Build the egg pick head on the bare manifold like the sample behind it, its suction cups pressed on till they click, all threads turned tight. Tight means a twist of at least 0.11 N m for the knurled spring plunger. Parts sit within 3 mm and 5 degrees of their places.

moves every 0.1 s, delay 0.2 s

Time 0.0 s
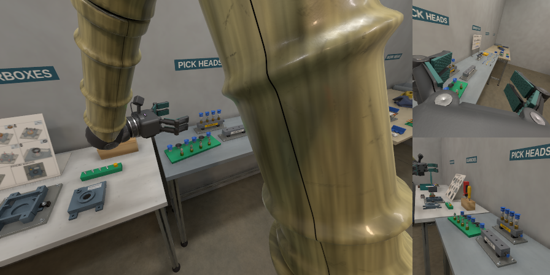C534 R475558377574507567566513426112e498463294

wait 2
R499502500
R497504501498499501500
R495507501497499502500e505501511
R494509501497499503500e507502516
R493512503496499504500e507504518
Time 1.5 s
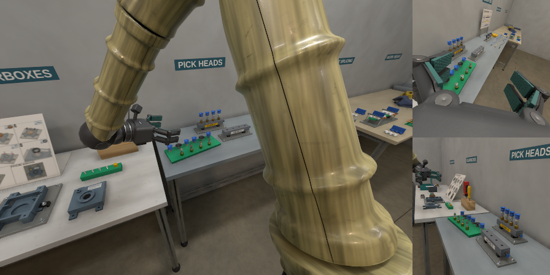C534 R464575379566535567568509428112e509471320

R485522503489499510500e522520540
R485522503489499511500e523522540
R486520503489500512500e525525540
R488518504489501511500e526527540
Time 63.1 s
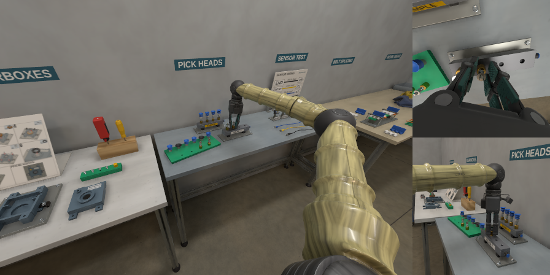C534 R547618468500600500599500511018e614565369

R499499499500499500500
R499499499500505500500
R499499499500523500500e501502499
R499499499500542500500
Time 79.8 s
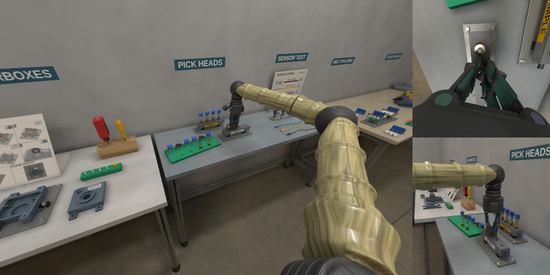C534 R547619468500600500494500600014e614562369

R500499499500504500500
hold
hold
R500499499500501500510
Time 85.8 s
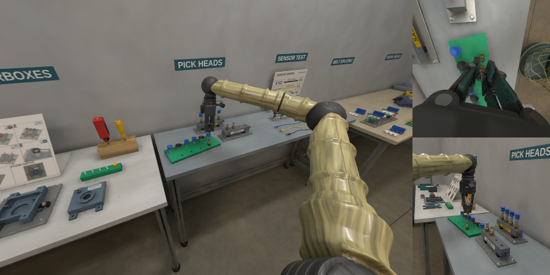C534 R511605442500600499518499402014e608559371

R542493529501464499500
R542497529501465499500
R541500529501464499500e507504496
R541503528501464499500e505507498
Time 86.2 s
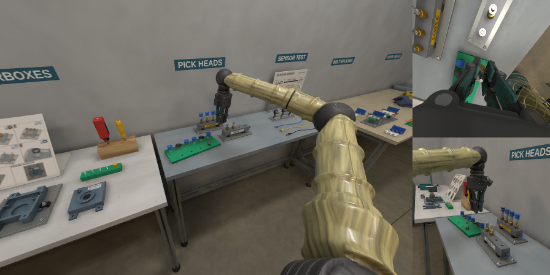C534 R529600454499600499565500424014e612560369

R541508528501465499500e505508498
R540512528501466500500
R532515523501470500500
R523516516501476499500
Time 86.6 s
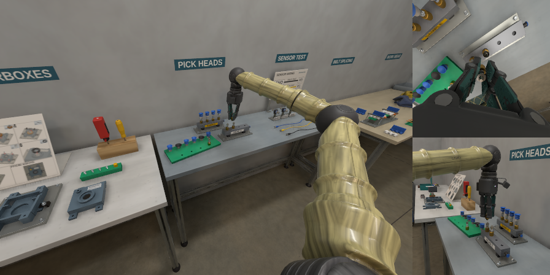C534 R547603466500600499595500468014e614563368

R513513509501484499500
R505509504501490500500
R500505500501495500500
hold
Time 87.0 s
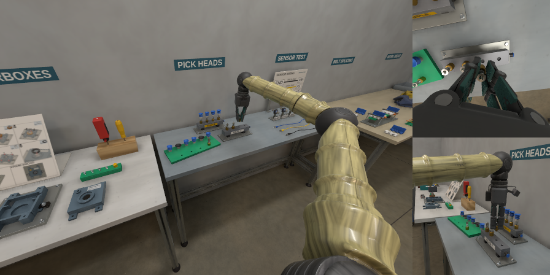C534 R556609472500600499600500499014e614564368

R498499499500499500500
hold
hold
hold
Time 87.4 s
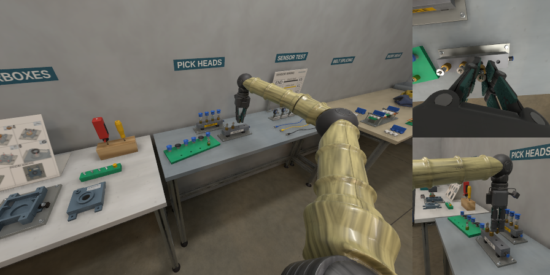C534 R556611473499600500600501503014e614564368

hold
hold
hold
hold
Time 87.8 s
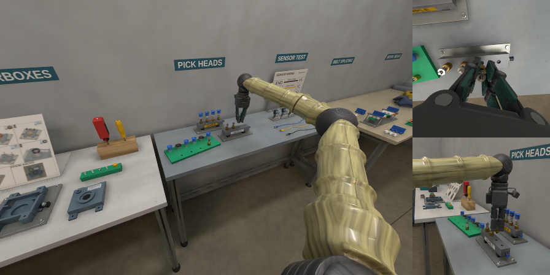C534 R556610473500600500600500503014e615564368

hold
hold
hold
hold
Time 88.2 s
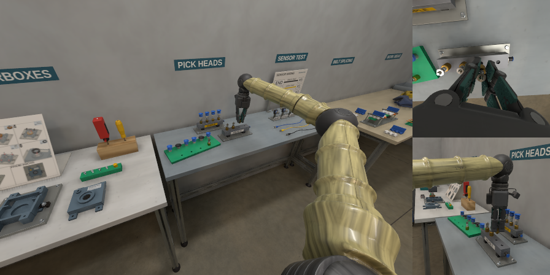C534 R557611473499600500600501503014e614564368

hold
hold
R499499499
hold
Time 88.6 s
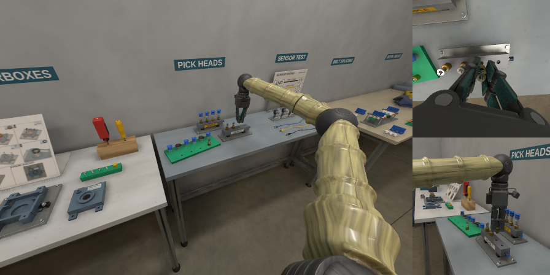C534 R557610473500600500600500503014e614564368

hold
hold
hold
R499502498
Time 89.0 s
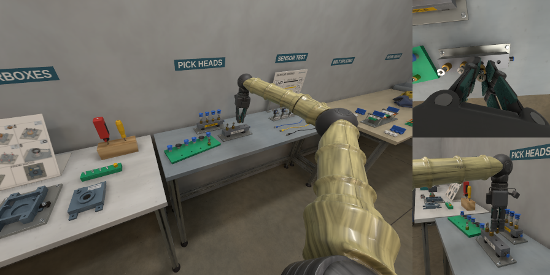C534 R557611473499600500600501503014e614564368

R500506498
R500511499
R500513500
R500512500e501507500
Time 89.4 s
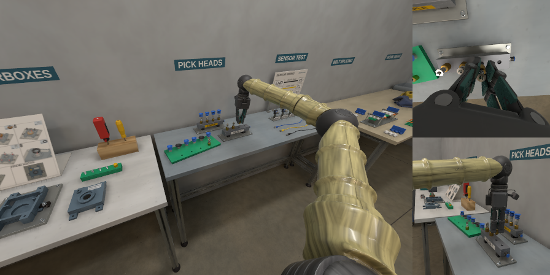C534 R557613473500600500600500503014e615565368

R500509499e502507499
R500506499
R499502499
R499501499
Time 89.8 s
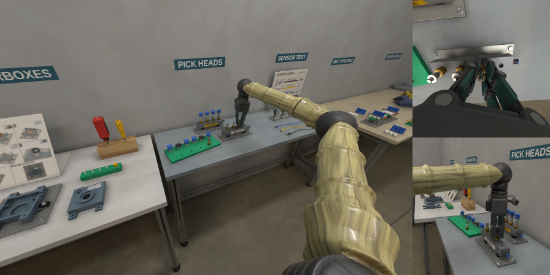C534 R557618473500600500600500503014e615567368

hold
hold
R499501499500521500500
R499501499500542500500
R499501499500550500500e500502501
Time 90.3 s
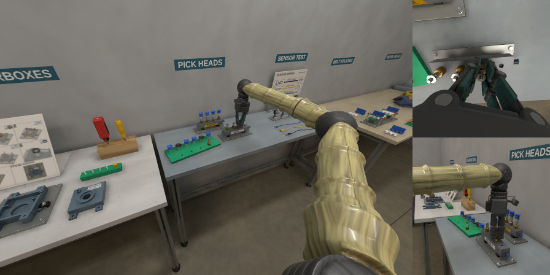C534 R557618473500600500600500490014e615567368

R499501499500551500500
R499501499500551500500
R499501499500550500500e500500500
R499501499499551500500
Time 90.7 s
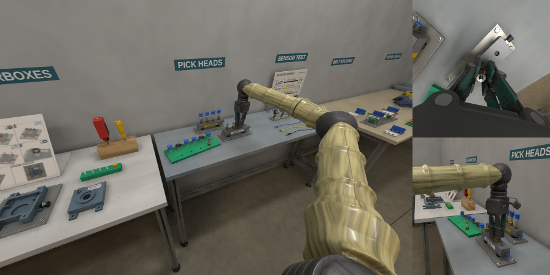C534 R557618473500600500566500425014e615567368

R499500499499551501500
R499500499500551500500e500499500
R499500499500550500500
R499500499500550501500e500501501
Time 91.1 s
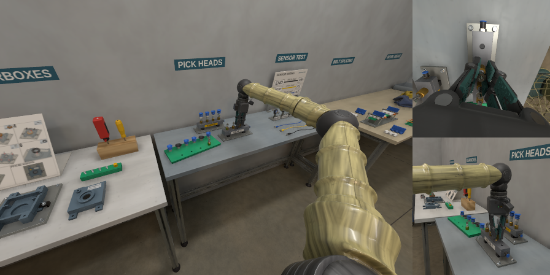C534 R557618473500600500505500400014e616566368

R499500499500550501500
R499500499500550501500
R499500499499550501500e500502500
R499500499499550501500
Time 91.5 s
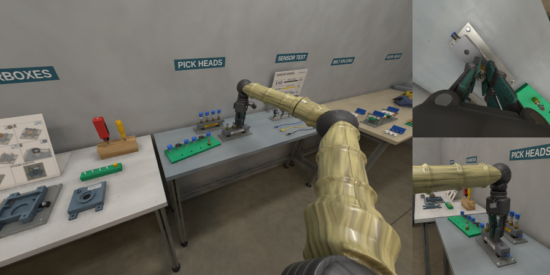C534 R557618473500600501428501431014e615565368

R499500499500550501500
R499500499500551501500e501500499
R499500499500551501500
R499499499500550501500
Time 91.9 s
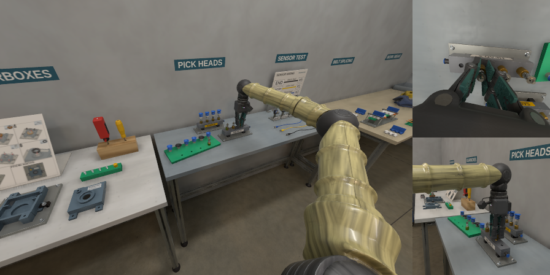C534 R557618473500600500400500490014e615565368

R499499499500549501500e500501501
R499499499500550501500
R499499499500550501500
R499499499500550501500e501500499
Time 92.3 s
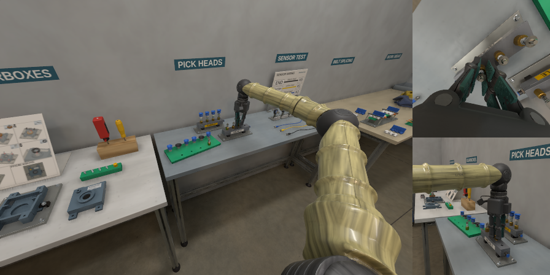C534 R557618473501600500427500568014e615565368

R499499499500551501500
R499499499500551501500
R499499499500550501500e501499499
R499499499500550501500
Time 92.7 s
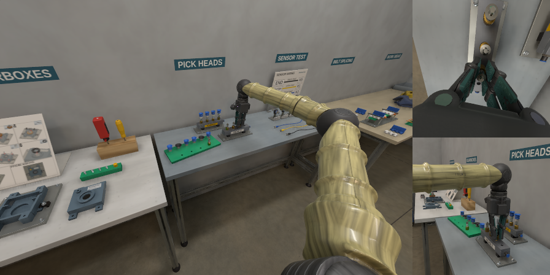C534 R557618473501600500485500599014e615564368

R499499499500541501500e501503500
R499499499500521501500
hold
hold
